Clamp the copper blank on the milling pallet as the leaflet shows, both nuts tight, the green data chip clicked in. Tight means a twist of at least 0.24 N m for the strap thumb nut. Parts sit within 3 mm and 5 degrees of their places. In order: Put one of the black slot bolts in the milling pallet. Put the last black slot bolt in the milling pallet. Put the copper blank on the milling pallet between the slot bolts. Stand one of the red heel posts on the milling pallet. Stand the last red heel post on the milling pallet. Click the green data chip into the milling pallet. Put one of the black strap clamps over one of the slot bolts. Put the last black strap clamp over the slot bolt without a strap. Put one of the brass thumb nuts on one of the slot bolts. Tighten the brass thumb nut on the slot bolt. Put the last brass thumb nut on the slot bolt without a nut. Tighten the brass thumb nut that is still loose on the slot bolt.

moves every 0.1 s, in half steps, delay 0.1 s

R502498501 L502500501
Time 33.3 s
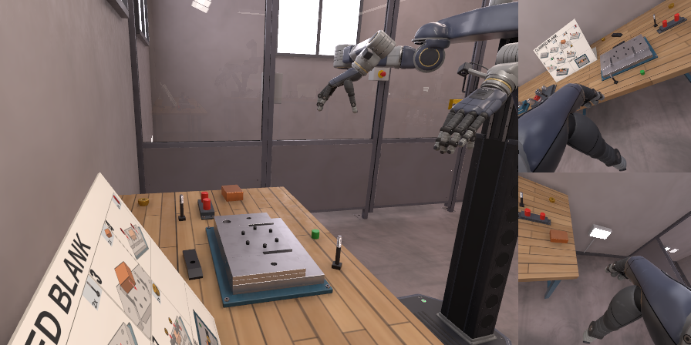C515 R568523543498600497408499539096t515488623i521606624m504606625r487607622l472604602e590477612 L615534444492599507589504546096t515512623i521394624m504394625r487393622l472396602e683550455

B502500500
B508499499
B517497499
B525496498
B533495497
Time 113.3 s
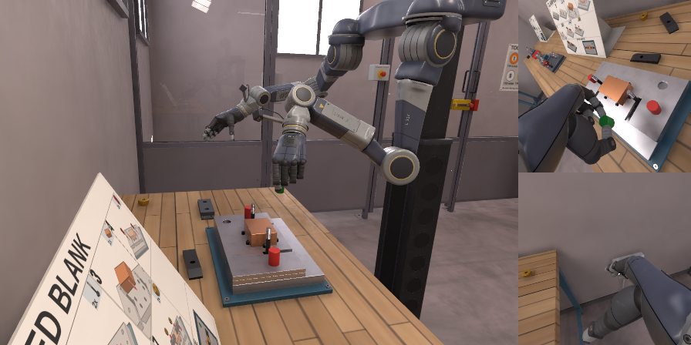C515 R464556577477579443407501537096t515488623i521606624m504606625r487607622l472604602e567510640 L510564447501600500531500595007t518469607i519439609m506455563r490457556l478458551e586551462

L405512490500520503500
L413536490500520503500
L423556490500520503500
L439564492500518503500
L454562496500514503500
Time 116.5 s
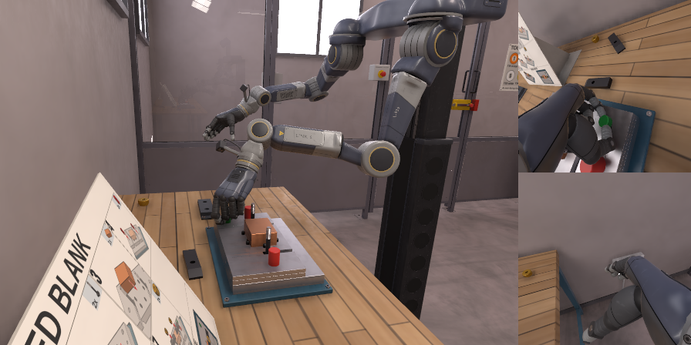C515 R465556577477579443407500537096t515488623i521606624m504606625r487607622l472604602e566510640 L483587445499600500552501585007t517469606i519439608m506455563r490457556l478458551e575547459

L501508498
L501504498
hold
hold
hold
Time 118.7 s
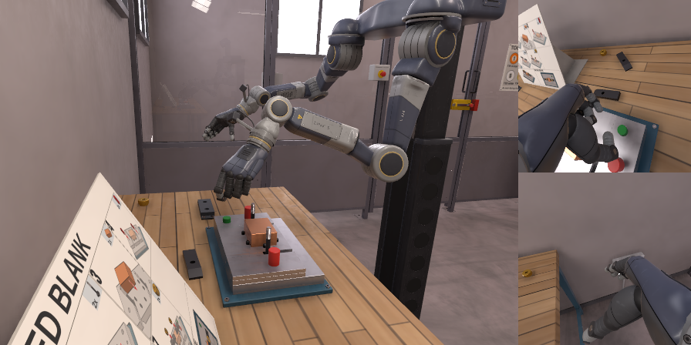C515 R464556577477579443407501537096t515488623i521606624m504606625r487607622l472604602e567510640 L485568442481597512552500585022t517479606i517427608m506456574r490459566l479461559e581549459

L511450488513500522500
L509464492510500517500
L504480495
L502492497
hold
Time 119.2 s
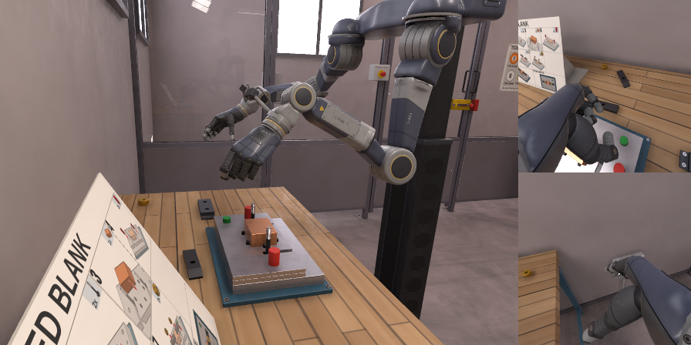C515 R464556577477579443407501537096t515488623i521606624m504606625r487607622l472604602e567510640 L486556440464591522552500585022t517479606i517428608m506456574r490459566l479461559e586551460

L503500500502500501500
hold
hold
hold
B503505506
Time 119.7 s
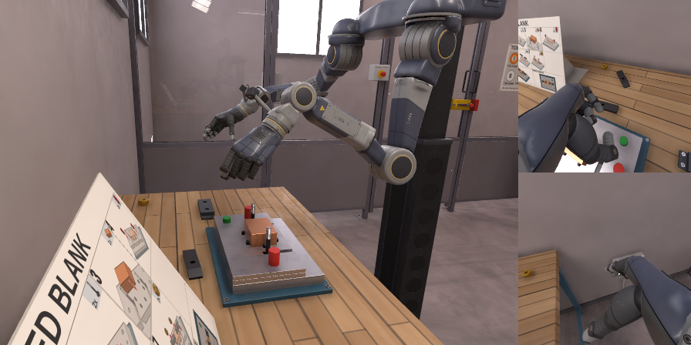C515 R464556577477579443407501537096t515488623i521606624m504606625r487607622l472604602e567510640 L486556440464591522552500585022t517479606i517428608m506456574r490459566l479461559e586551460

B508515516
B513527528
B517537539
B521546549
B525552555
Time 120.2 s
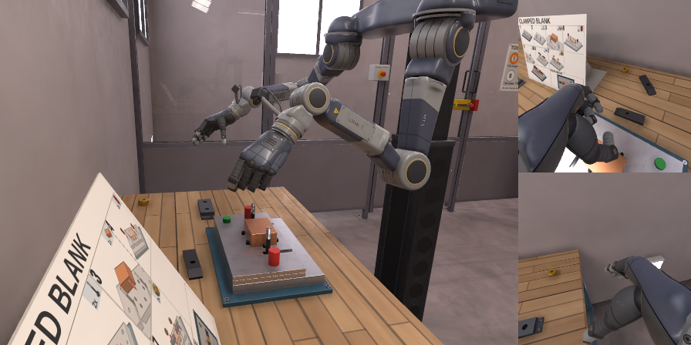C515 R457556549483579441404501528096t515488623i521606624m504606625r487607622l472604602e555511624 L492556414462591518544500590022t517479606i517428608m506456574r490459566l479461559e589551447

B526556559
B526557561
B525555560
B524552556
B521546549
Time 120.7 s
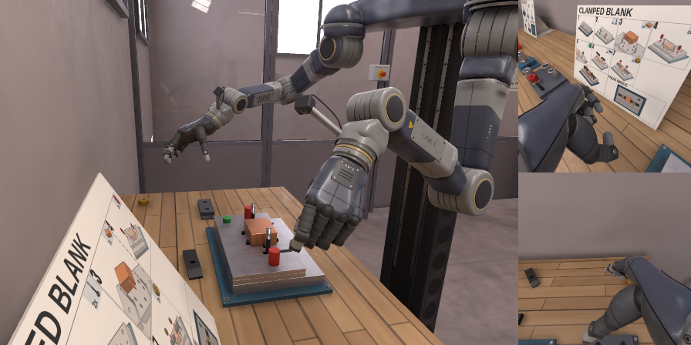C515 R451556474498579438400501504096t515488623i521606624m504606625r487607622l472604602e527510568 L518556352459591509521500598022t517479606i517428608m506456574r490459566l479461559e605551406

B518538540
B513527530
B508516518
hold
hold
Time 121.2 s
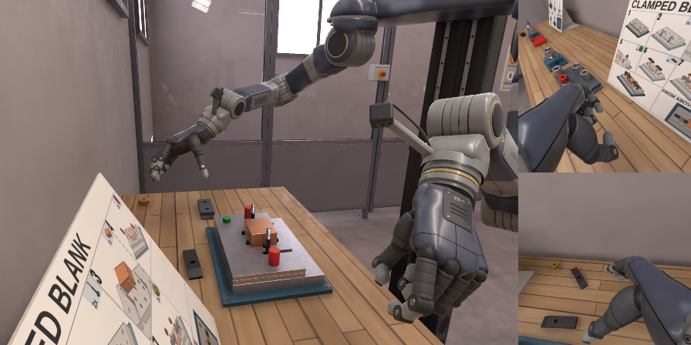C515 R455556444504579439400500494096t515488623i521606624m504606625r487607622l472604602e521510546 L533556330458590505511499599022t517479606i517428608m506456574r490459566l479461559e614551392

hold
hold
hold
hold
hold
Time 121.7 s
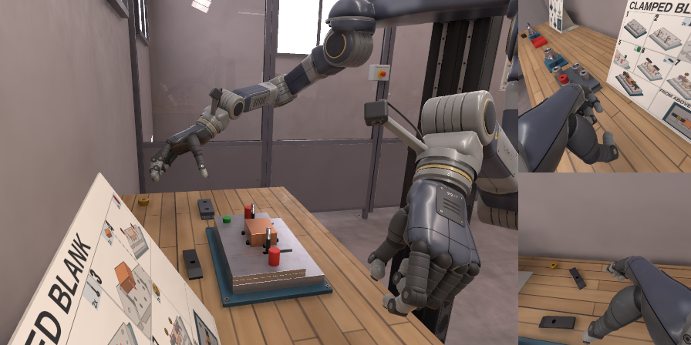C515 R454556445504579439400501494096t515488623i521606624m504606625r487607622l472604602e520510546 L532556331458591505511500599022t517479606i517428608m506456574r490459566l479461559e614551392

hold
hold
hold
hold
Ri499500500m500490500r500497501
